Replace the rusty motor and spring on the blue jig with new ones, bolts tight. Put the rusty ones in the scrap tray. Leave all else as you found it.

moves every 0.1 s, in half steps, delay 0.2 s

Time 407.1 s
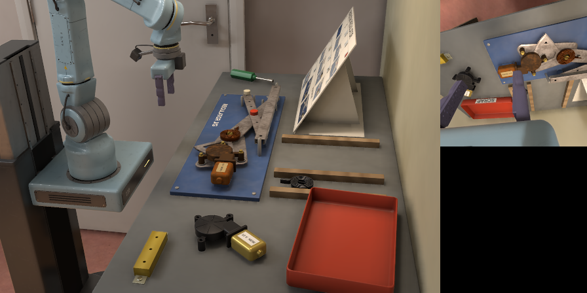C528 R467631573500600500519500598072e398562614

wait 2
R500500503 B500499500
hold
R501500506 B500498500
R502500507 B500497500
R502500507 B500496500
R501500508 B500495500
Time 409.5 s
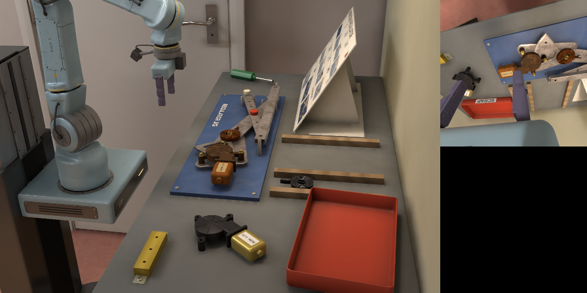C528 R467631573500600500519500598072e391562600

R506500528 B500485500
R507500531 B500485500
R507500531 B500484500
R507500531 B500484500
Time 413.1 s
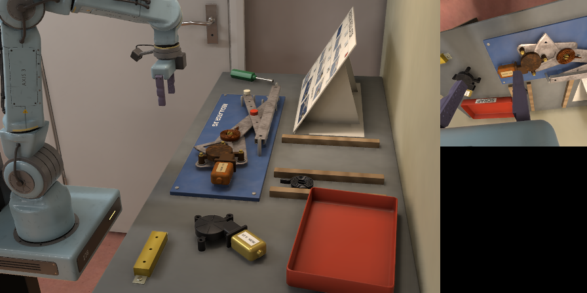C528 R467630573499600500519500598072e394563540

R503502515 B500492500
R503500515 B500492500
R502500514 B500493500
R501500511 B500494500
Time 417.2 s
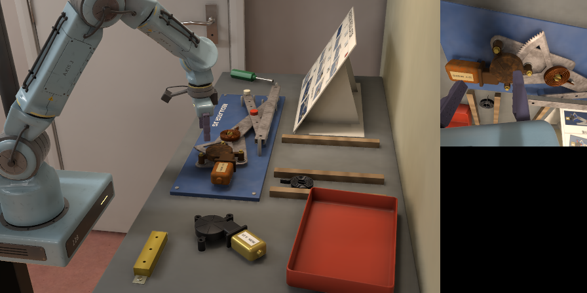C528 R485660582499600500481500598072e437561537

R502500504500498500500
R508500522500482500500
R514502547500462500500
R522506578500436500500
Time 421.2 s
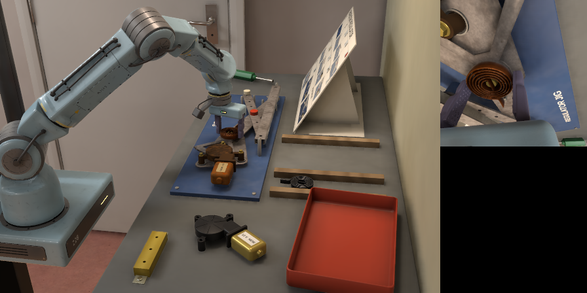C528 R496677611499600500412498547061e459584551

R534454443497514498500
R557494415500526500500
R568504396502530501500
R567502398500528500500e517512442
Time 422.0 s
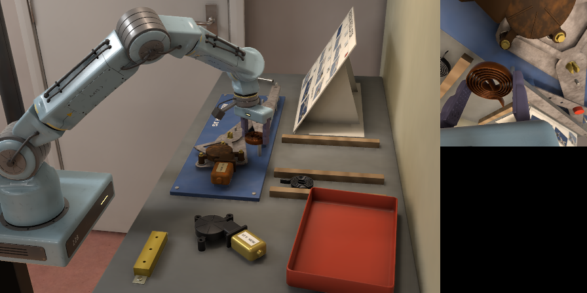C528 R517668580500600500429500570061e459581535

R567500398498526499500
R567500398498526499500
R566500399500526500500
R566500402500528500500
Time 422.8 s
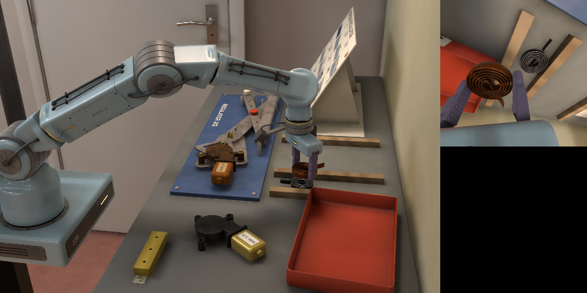C528 R546668536500600500462500592061e468595519

R542522436500518500500
R526534460
R514528483
R505514494
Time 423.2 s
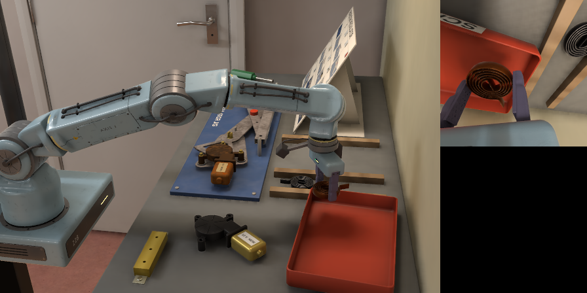C528 R557673519499600500477500597061e476613517

hold
hold
hold
R504506508500498500500
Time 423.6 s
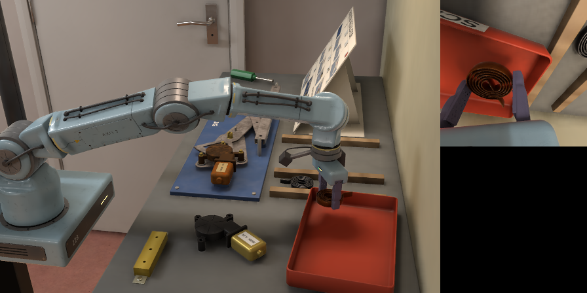C528 R557675518500600500476500597061e476615517

R506516515500496500500
R505532514
R502542507500498500500
R502544501
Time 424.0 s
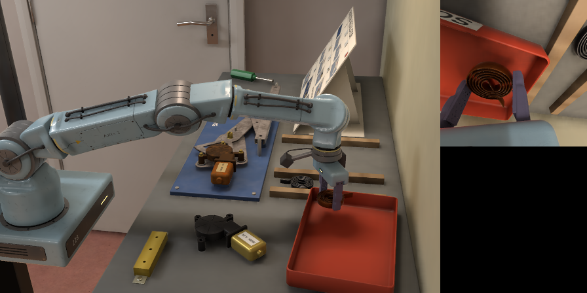C528 R558678520500600500475500597061e477617518

R500540500
R500528500
R500520500
R500510500
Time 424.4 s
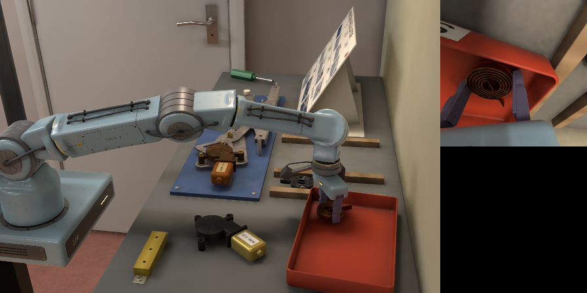C528 R558688521499600500474500597061e478622517

hold
hold
R500500500500500500510
R500498500500500500509
R500496503
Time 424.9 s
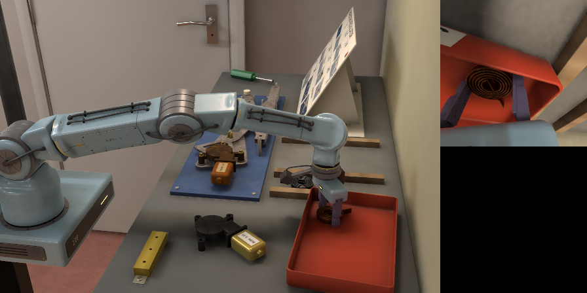C528 R558689521500600500474500597061e478622517

R498494506
R499494504
hold
hold
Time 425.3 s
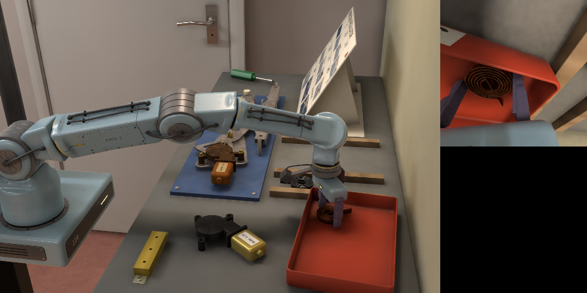C528 R558688522500600500474500597070e478621518

R499502502
hold
hold
hold
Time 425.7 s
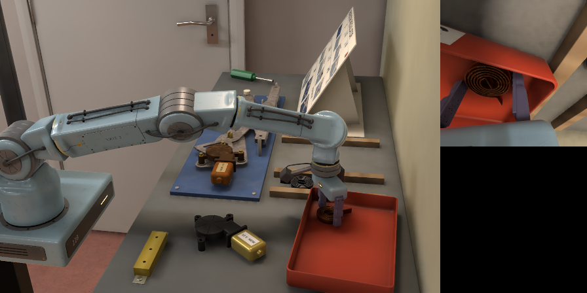C528 R558688522500600500474500597070e478621518

R500478500
R499452502
R488426516e486452499
R474416530500504500460
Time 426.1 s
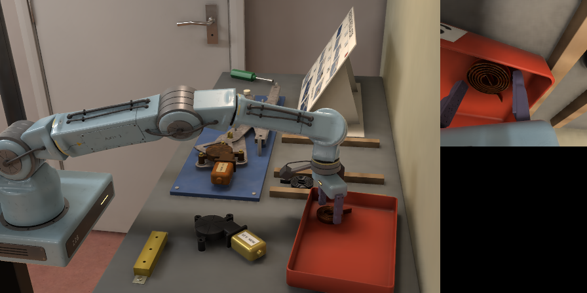C528 R558683522500600500474500597070e477619518

R459434549500520500460
R448466563500540500460e464410523
R439486574500548500460e461416533
R430492583500548500470e459422536
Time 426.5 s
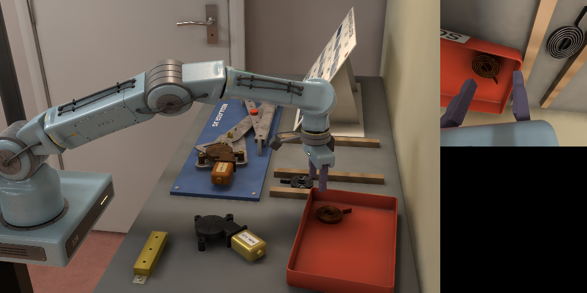C528 R551670530500600500485500599049e473606518

R424498588500548500500
R424500590502548501500
R424500590502546501500
R424500590500546500500
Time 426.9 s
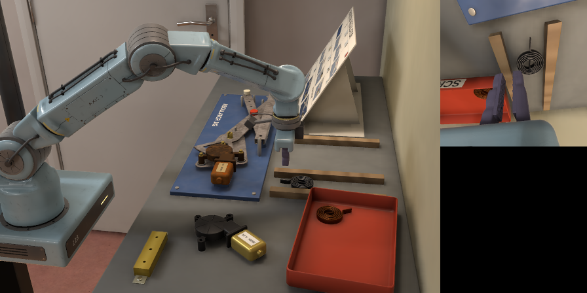C528 R534668551500600500526500597012e462585529

R424502590500550500500
R427502587502554501500
R439506572502544501500
R459512549499522502500
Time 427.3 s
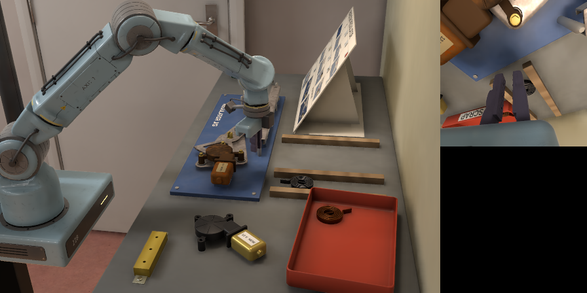C528 R519669568500600500555500583012e455577538

R480514525
R493508509
hold
hold
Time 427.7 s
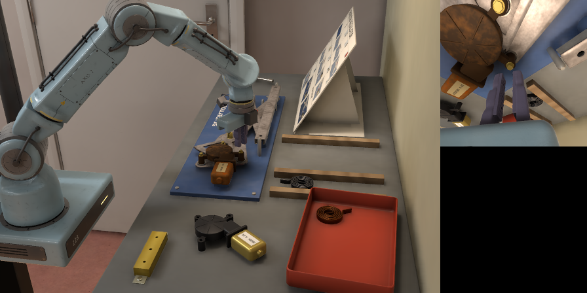C528 R511671577500600499567501574012e451574546

hold
R500506500
R502512501
R502516501500498500500
R502516501501496498500
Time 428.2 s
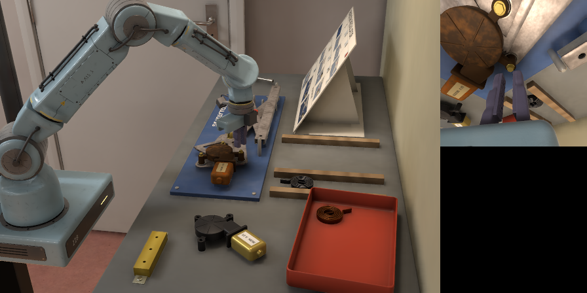C528 R511672577499600500567501574012e452575546

R500514500
R500514500
R498510499
R497506498
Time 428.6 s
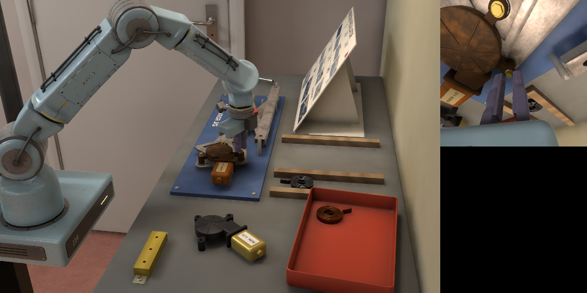C528 R511675578500600500566500575012e453576546

hold
hold
R500500500500500500488
hold
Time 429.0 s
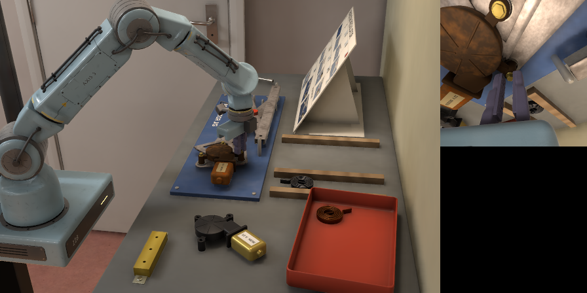C528 R511676577500600500566500575012e453576546

hold
hold
hold
hold
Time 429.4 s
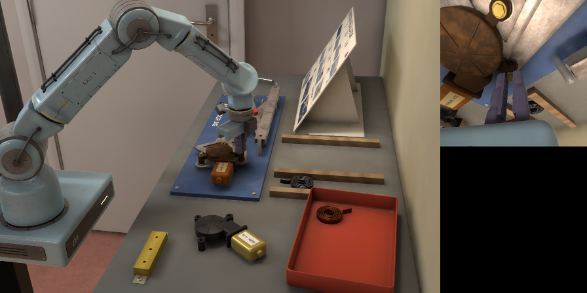C528 R511676577500600500566500575008e453576546

hold
hold
R500500500500484500500
R500500500500460500500
R499500502500428500500e511506473
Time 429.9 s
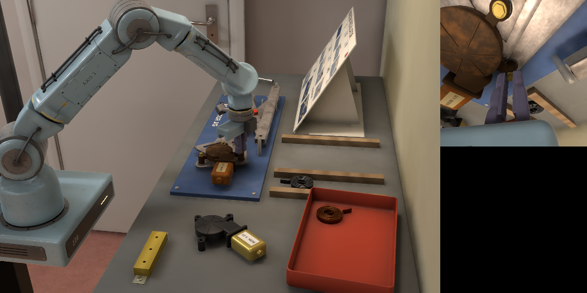C528 R511676577500600500565500576008e453576546

R499500502500402500500
R497500500500392500500
R497500500500390500500
R498500499500388500500
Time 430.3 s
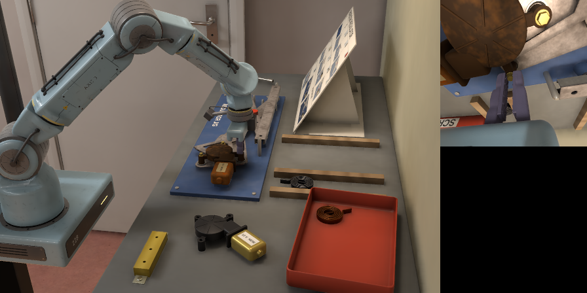C528 R510676577500600500511500599008e455577541

R498500499500388500500
R498500499500390500500
R500500497500392500500e513514467
R500500497500394500500
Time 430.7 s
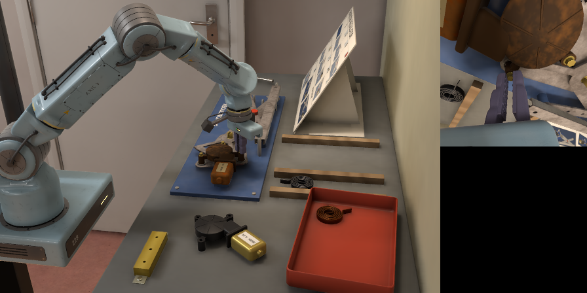C528 R509676577500600500426500567008e457580533

R500500497500394500500
R501500498498394499500
R501500498498396499500
R501500498500406500500e510516475
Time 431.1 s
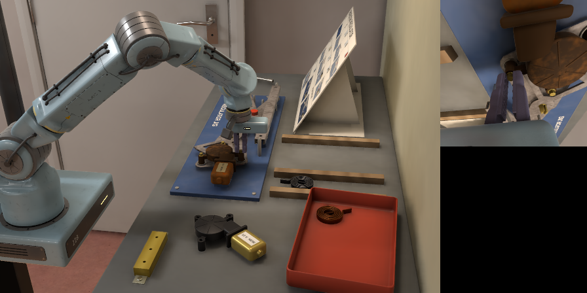C528 R509676576500600500400500503008e459582528

R501500498500422500500
R501500498500448500500
R500500500500480500510
R500500500500496500504
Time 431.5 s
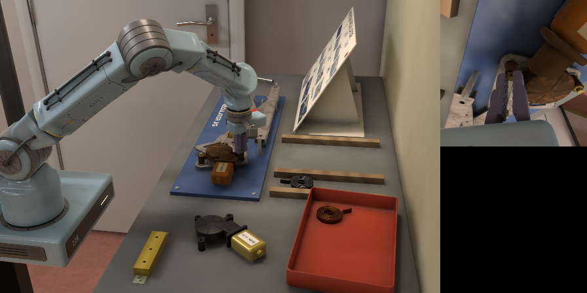C528 R510676576500600500418500442008e461585523

R500500500500502500500
R499500502500532500500e491486521
R498500503500574500500
R495498506500598500500
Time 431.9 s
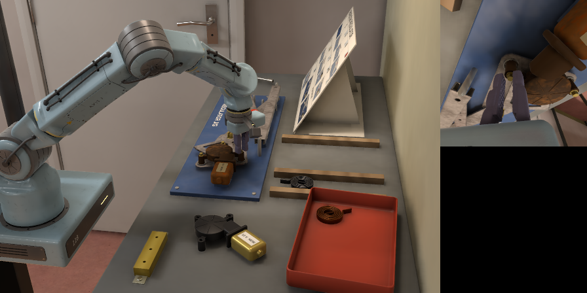C528 R510676576500600500416500446012e461584524

R499500504500606500500
R499500504500606500500
R501498506500608500500
R502500504500608500500
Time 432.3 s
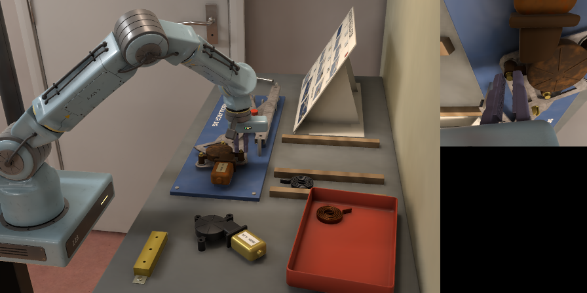C528 R509676577500600500402500520012e458580531

R505500504500608500500
R505500504500608500500
R505500504500610500500
R505500504500614500500
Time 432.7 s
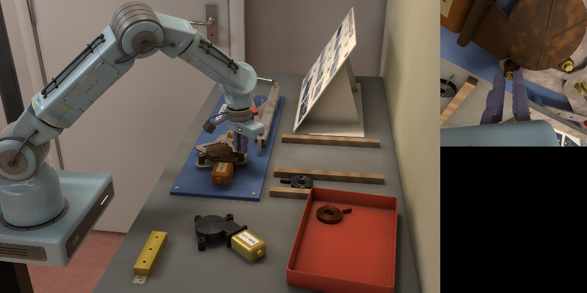C528 R510676578500600500449500586012e455578538

R506500499500614500500e492494529
R506500499500616500500
R505500497500614500500
R502500497500606500500
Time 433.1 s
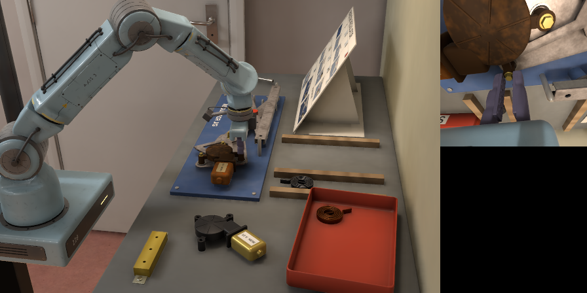C528 R511676578500600500522500598012e454577544

R501500496500572500500
R500500497500536500488
hold
R500500500500502500500
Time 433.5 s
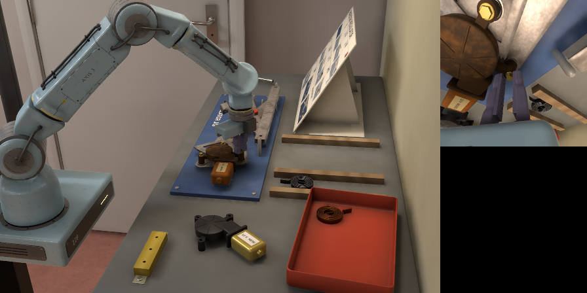C528 R511676577500600500577500564012e452576550

hold
hold
hold
R500500500500488500500
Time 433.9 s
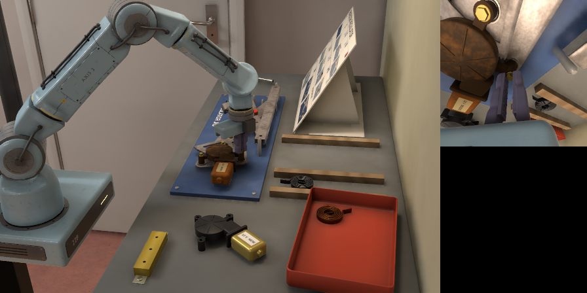C528 R511676577500600500579500561008e451576551

R499500502500446500500
R498500503500404500500
R496500502500384500500
R497500500499382502500e515508458
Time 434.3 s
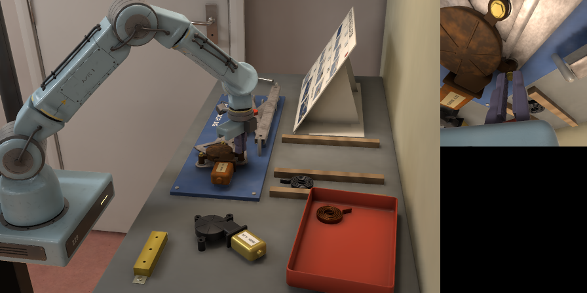C528 R511676577500600500559500581008e452576549

R497500500499384502500
R497500500500388500500
R498500499500388500500
R497500498500388500500
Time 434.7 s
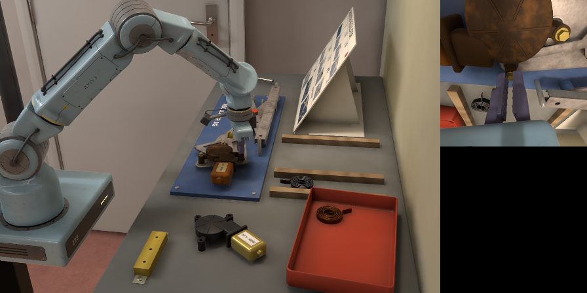C528 R510676577500600500465500594008e455577539

R500500497500390500500
R500500497500392500500
R500500497500392500500
R500500497500392500500
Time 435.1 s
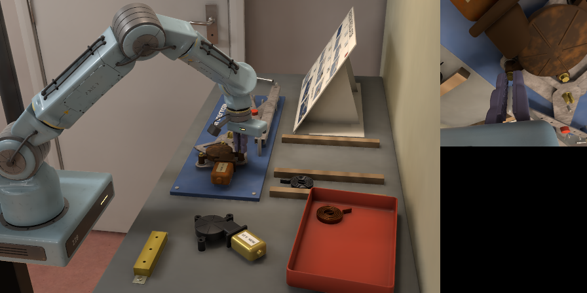C528 R509676577500600500407500537008e457580532

R501500496498394499500e513518470
R502500497498396499500
R502500497500410500500e514520473
R501500498500450500500
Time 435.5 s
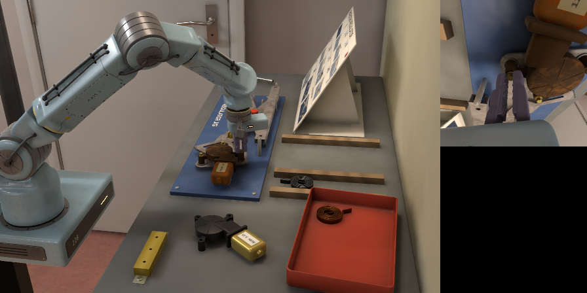C528 R509676576500600500406500467008e459582527

R500500500500486500510
R500500500500498500504
R500500500500514500500
R499500502500554500500e488482529
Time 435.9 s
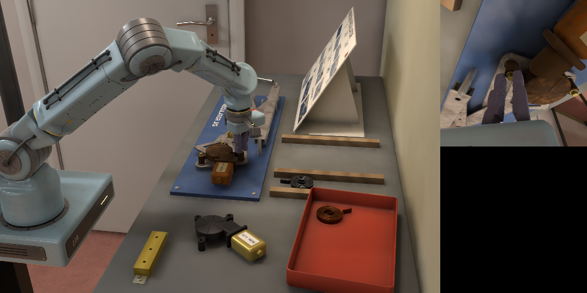C528 R510676576500600500421500438012e461584523

R496500505500588500500
R495498506500602500500
R499500504500604500500
R502500504500606500500
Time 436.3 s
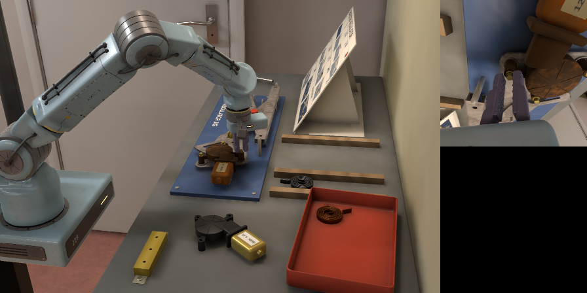C528 R509676576500600500402500480012e459581528

R502500507500610500500
R502500504500612500500
R503500502500612500500
R505500504500614500500
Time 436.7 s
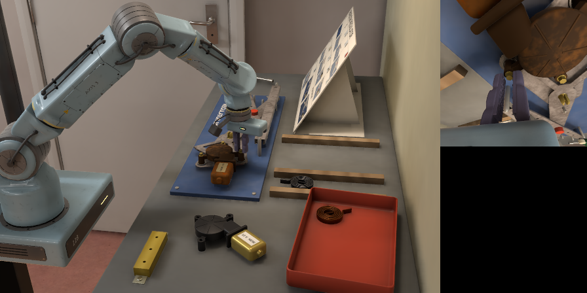C528 R509676577500600500425500567012e456578537

R506500502500612500500
R506500502500614500500e492496529
R506500499500614500500
R504500498500614500500
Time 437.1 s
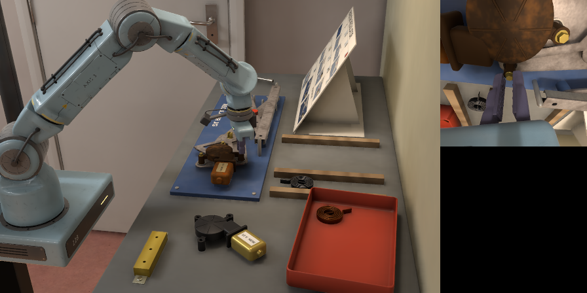C528 R510676578500600500492500600012e454577543

R504500498500614500500
R502500497500586500500
R501500496502548501488
R500500497500522500500
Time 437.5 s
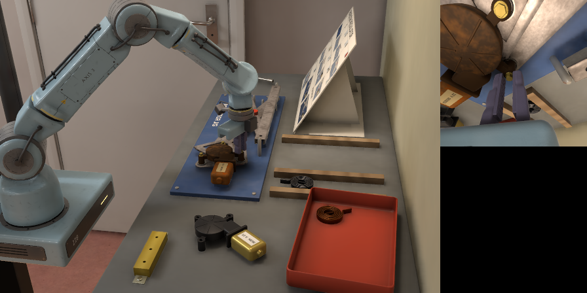C528 R511676577500600500569500572012e452576550

hold
hold
hold
hold
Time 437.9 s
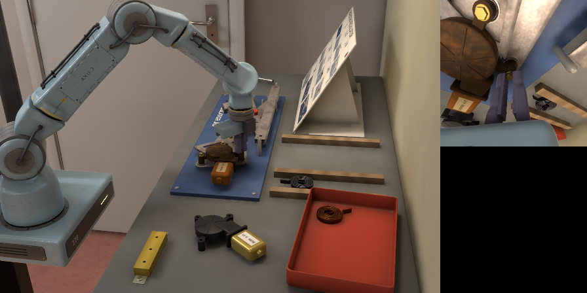C528 R511676577500600500580500561008e451576552

hold
hold
R499500502502448501500
R498500503500400500500
R496500502500384500500
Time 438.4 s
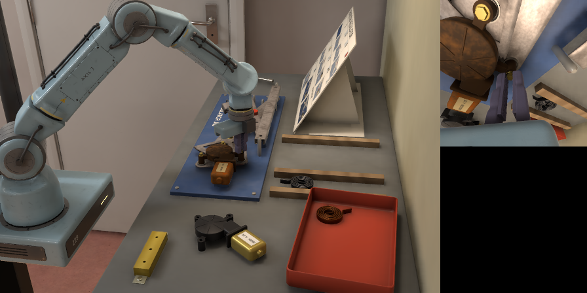C528 R511676577500600500579500561008e451576552

R496500502500382500500
R494500501499384502500
R496500499499388502500
R496500499500388500500e514510460
